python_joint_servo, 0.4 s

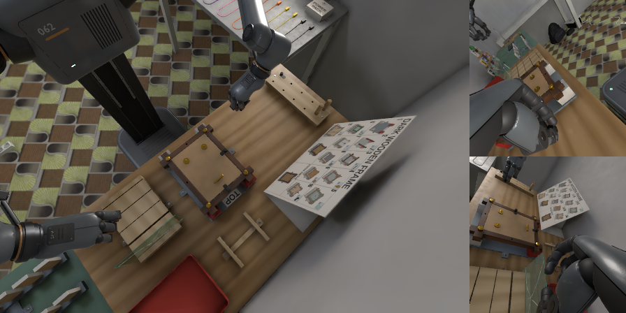R joints 68 95 -63 114 120 -53 -31, 541 -259 247, 1 1 -100, 49 87 1, 9, tips 17 28 108, 25 64 109, 6 44 75, -13 40 66. L joints 19 80 -20 117 113 -72 -61, 456 262 134, 1 -1 -100, 4 100 -1, 2, tips 16 -36 123, 24 -56 125, 6 -53 124, -13 -42 57. Torso joints 657. Base. Camera 751 -66 805, -22 26 -94, 68 73 4
right.servo_j([1.190, 1.655, -1.091, 1.996, 2.100, -0.933, -0.541])
right.gripper.move(0.009)
right.move_thumb(0.017, 0.028, 0.108)
right.move_index(0.025, 0.064, 0.109)
right.move_middle(0.006, 0.044, 0.075)
right.move_ring(-0.013, 0.040, 0.066)
left.servo_j([0.338, 1.397, -0.356, 2.044, 1.980, -1.258, -1.062])
left.gripper.move(0.002)
left.move_thumb(0.016, -0.036, 0.123)
left.move_index(0.024, -0.056, 0.125)
left.move_middle(0.006, -0.053, 0.124)
left.move_ring(-0.013, -0.042, 0.057)
torso.move(0.657)
base.move(0.000, 0.000, 0.000)

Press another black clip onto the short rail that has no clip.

right.servo_j([1.190, 1.655, -1.091, 1.995, 2.101, -0.933, -0.542])
right.move_index(0.026, 0.064, 0.109)
right.move_ring(-0.013, 0.041, 0.066)
left.servo_j([0.491, 1.250, -0.500, 2.207, 1.785, -1.201, -0.751])
left.gripper.move(0.000)
left.move_thumb(0.018, -0.047, 0.119)
left.move_index(0.023, -0.046, 0.122)
left.move_middle(0.006, -0.049, 0.122)
left.move_ring(-0.013, -0.043, 0.056)
